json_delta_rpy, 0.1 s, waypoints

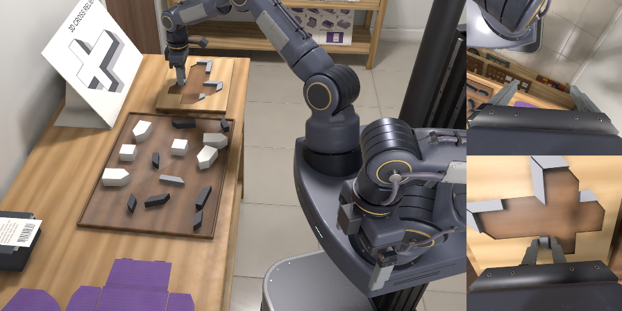R 374 -679 36, 0 0 -100, 35 94 0, 26. L 230 278 296, 0 0 -100, 0 100 0, 110. Base. Camera 534 646 930, -18 -70 -69, -97 26 -1

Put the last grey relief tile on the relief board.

{"right": {"position": {"x": 4.8, "y": 19.1, "z": 28.5}, "rotation": {"roll": 0.0, "pitch": -0.1, "yaw": 0.3}, "grip": 0.27}, "left": {"position": {"x": -0.2, "y": 0.6, "z": -0.1}, "rotation": {"roll": -0.1, "pitch": -0.1, "yaw": 0.0}}, "base": {"forward": 0.4, "left": -0.9, "turn_left": 0.0}}
